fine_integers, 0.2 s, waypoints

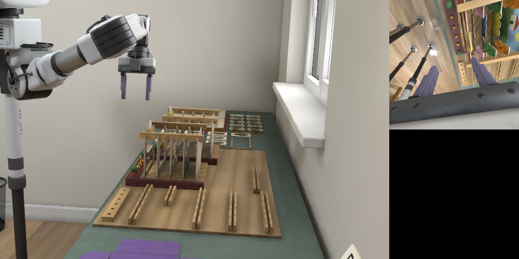R 520 150 271, 0 -17 -99, 100 -1 0, 66. Base. Camera 816 -1447 526, -6 97 -22, 100 7 3
51951,15008,27108,21388,21253,-1879,6604,0,0,0

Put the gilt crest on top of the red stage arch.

49104,15004,28400,21382,21270,-1866,10604,-10,-5,0
